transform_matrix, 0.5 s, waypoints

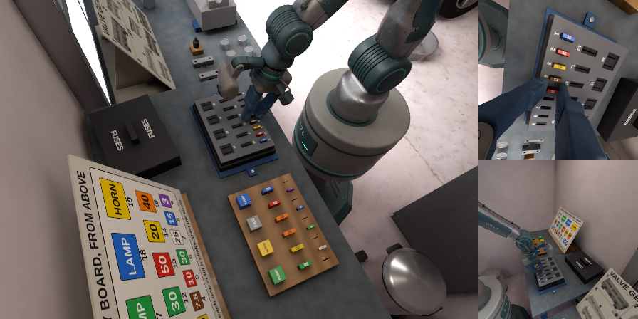R 416 41 921, 25 3 -97, 96 13 26, 20. Camera 602 475 1524, -19 -45 -88, -96 26 7
matrix: -0.134 0.958 0.254 0.416 0.991 0.129 0.034 0.041 0.000 0.256 -0.967 0.921; gripper: 0.020

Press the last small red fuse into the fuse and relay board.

matrix: -0.134 0.957 0.256 0.407 0.991 0.129 0.035 0.040 0.000 0.258 -0.966 0.934
